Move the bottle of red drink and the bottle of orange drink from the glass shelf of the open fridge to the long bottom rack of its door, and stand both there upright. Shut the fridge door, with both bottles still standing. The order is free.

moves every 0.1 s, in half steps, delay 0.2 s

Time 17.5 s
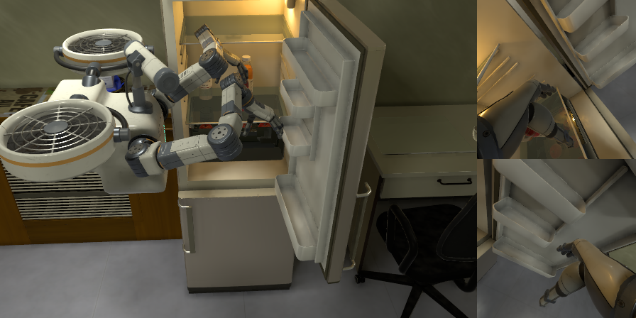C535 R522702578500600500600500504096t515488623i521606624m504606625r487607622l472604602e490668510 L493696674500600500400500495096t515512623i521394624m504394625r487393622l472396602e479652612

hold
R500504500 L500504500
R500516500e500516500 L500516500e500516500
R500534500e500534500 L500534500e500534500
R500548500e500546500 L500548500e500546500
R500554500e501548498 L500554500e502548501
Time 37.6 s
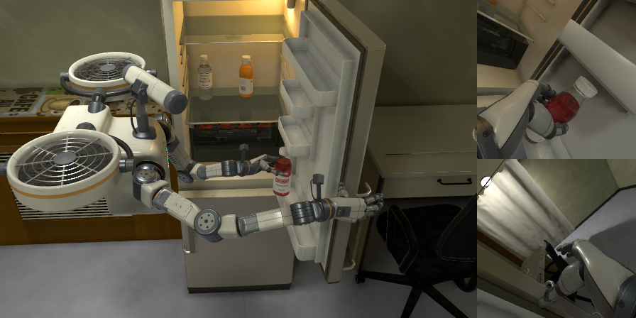C535 R589705499550518585586500449096t515488623i521606624m504606625r487607622l472604602e480718479 L546758602593528478478497402052t515487625i520420625m504419626r487420621l473422609e448777625

L532538506501500498500
L514556502
L501566498
L498566499e485506506
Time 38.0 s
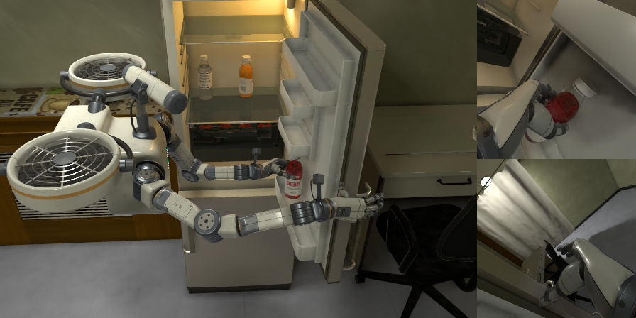C535 R589705499550518585586500449096t515488623i521606624m504606625r487607622l472604602e480718479 L556765604593528479478498402052t515487625i520420625m504419626r487420621l473422609e454775624

L498554499
L499536502
L497524500
L498518499t502476496i500513499m500507499r500503500
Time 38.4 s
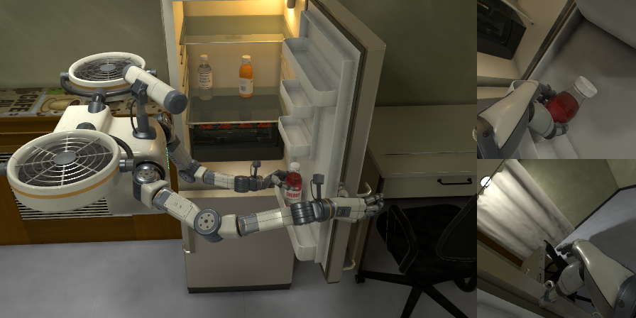C535 R589705499550518585586500449096t515488623i521606624m504606625r487607622l472604602e480718479 L556778604594528479478498402052t515487625i520420625m504419626r487420621l473422609e450777625

L500510500t501492500i500504500m500502500r500501500
L500504500t500501500i500499500m500499500r500499500l500499500
Lt500503500i500497500m500497500r500497500l500496500
Lt501503500i500495500m500495500r500495500l500495500
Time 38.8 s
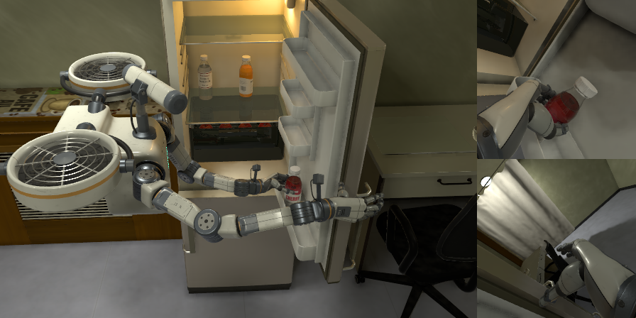C535 R589705499550518585586500449096t515488623i521606624m504606625r487607622l472604602e480718479 L556782604594528478478498402055t515489625i520420626m504419626r487419621l473422609e450777624

Lt501514499i500483499m500484499r500485500l500484497
Lt501518499i501485500l500484496
Lm500491500r501490500
Lt500503500m500498500
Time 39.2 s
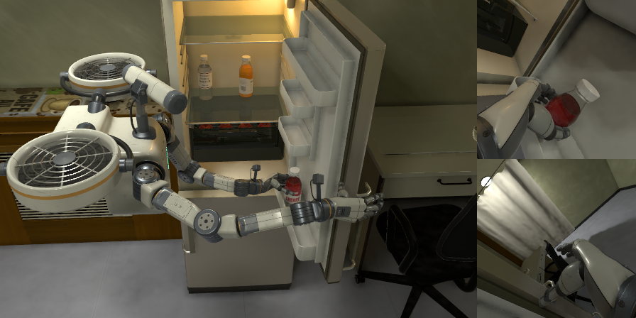C535 R589705499550518585586500449096t515488623i521606624m504606625r487607622l472604602e480718479 L556782604594528479478498402078t515500624i520407626m504407626r487408622l472409608e450777624

L490494502t500496500l500498500
L475484505
L456472513
L441460521500496500500
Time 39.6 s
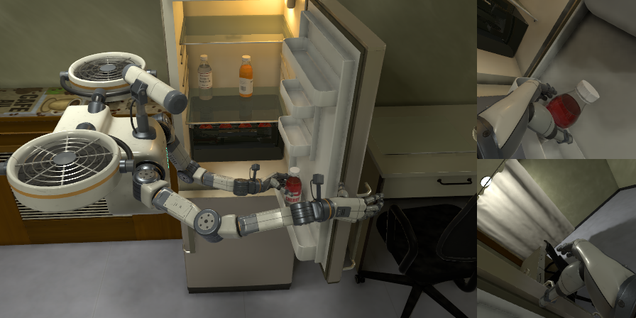C535 R589705499550518585586500449096t515488623i521606624m504606625r487607622l472604602e480718479 L554781604594528478478498402089t516506624i521402626m504402625r488402622l472401605e449777625

L432442537500488500500
L428426552500480500500
L435414568501470498500e487500513
L448412579501464498500t499499501i500501500m500501500e513496503
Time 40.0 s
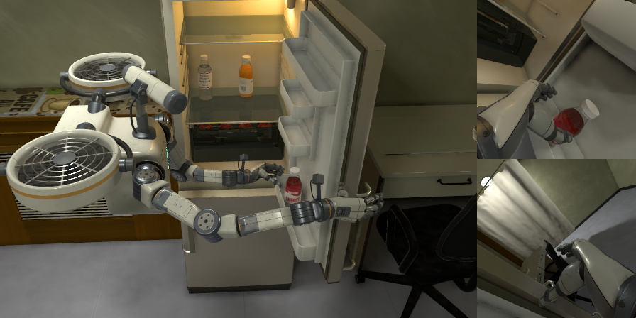C535 R589705499550518585586500449096t515488623i521606624m504606625r487607622l472604602e480718479 L541770611595528484484498401088t516505624i521402626m504402625r488402622l473403606e441779629

L461408587501458498500e534492494
L470412589501454498500e550488490
L475416596503452497500e556482492
L474422603501452498500e554482485
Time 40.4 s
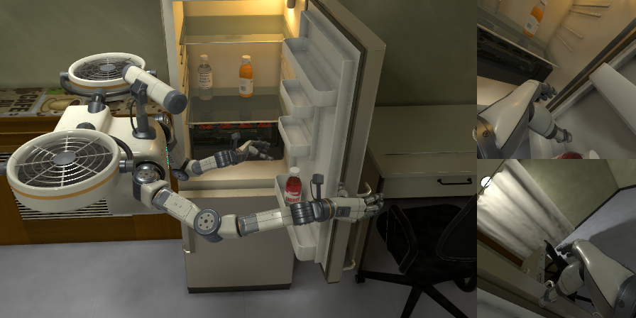C535 R589705499550518585586500449096t515488623i521606624m504606625r487607622l472604602e480718479 L531751629596527510511499401086t515504625i521403626m504403625r488402622l473403606e442778630

L472432609502454501500e549480491
L469438612502454501500
L469446615503454500500e543474507
L470452618501454498500e539472512
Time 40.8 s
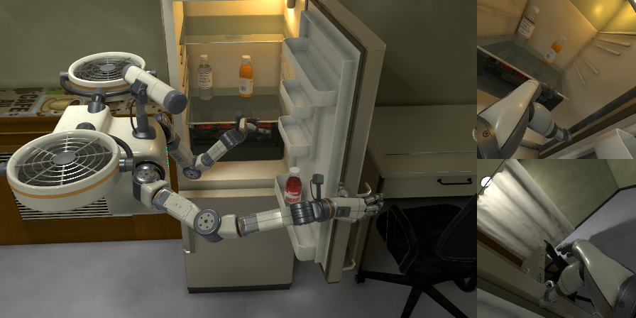C535 R589705499550518585586500449096t515488623i521606624m504606625r487607622l472604602e480718479 L525735652587527542544500410086t515504625i521403626m504403625r488402622l473403606e454774628

L471460613500458500500e538474508
L473466608500462500500e532472511
L479476584500470500500e526476509
L487482559503480500500e521484499
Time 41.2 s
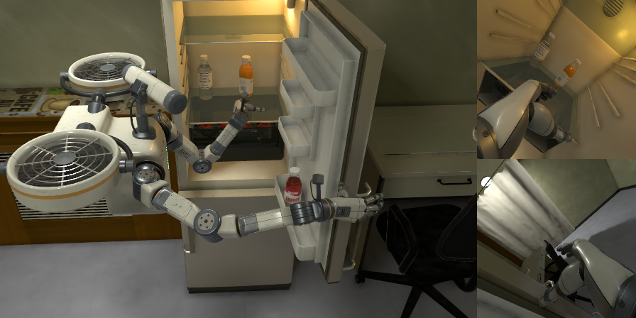C535 R589705499550518585586500449096t515488623i521606624m504606625r487607622l472604602e480718479 L517725678569526568570500429086t515504625i521403626m504403625r488402622l473403606e462769631

L492490535502488501500e514492493
hold
hold
hold
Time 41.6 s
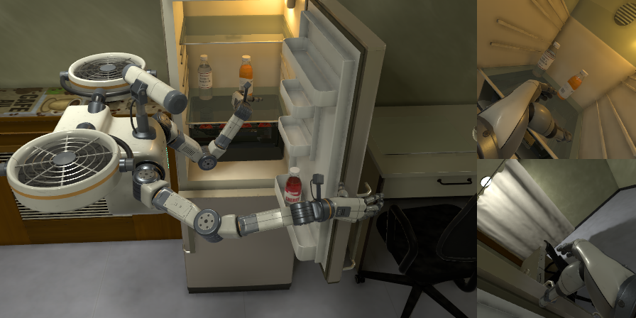C535 R589705499550518585586500449096t515488623i521606624m504606625r487607622l472604602e480718479 L514721690559527576579500439086t515504625i521403626m504403625r488402622l473403606e467765631

L502500501
hold
L495500512
L487500528501496498500
L478502552500494500500
L470502574500492500500
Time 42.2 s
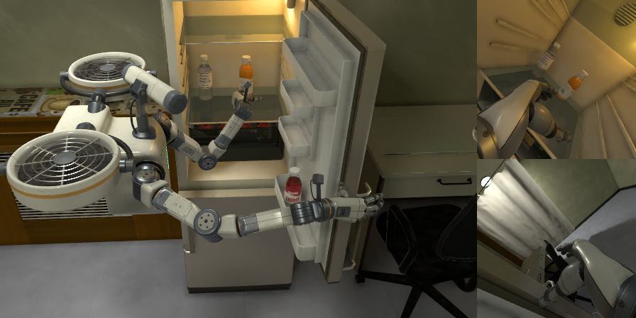C535 R589705499550518585586500449096t515488623i521606624m504606625r487607622l472604602e480718479 L514721691559526576579500439086t515504625i521403626m504403625r488402622l473403606e467765631

L464502587500492500500
L461502597500490500500
L463504604500490500500e482486550
L466504607500490500500e482482553
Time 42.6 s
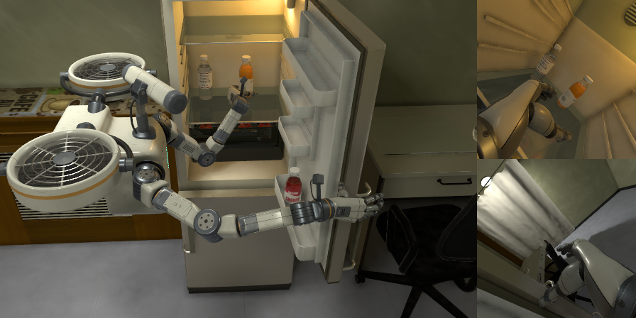C535 R589705499550518585586500449096t515488623i521606624m504606625r487607622l472604602e480718479 L508722706555526579582500443086t515504625i521403626m504403625r488402622l473403606e464764638

L472506602500492500500
L482506594500494500500
L490506578
L500506557
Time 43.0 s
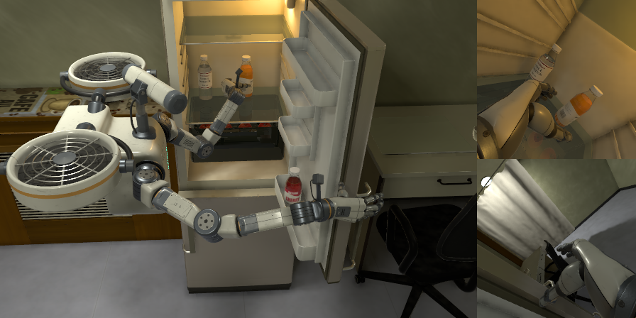C535 R589705499550518585586500449096t515488623i521606624m504606625r487607622l472604602e480718479 L501723728549526583586500449086t515504625i521403626m504403625r488402622l473403606e461761648

L503504531
R500500500
hold
L500498500
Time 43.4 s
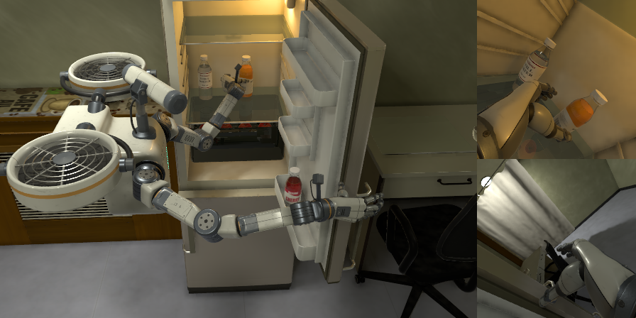C535 R589705499550518585586500449096t515488623i521606624m504606625r487607622l472604602e480718479 L500724741548526584587500450086t515504625i521403626m504403625r488402622l473403606e461756653

hold
L505502512
L514508530
L524512549
L534512562
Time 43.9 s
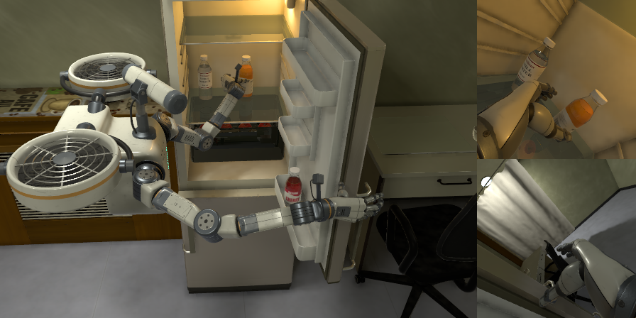C535 R589705499550518585586500449096t515488623i521606624m504606625r487607622l472604602e480718479 L500724743548526584587500450086t515504625i521403626m504403625r488402622l473403606e461756654

L533510561
L527508549i500501500m500502500r500502500l500502501
L522504536t500497500i500504500m500504500r500504500
L518502531
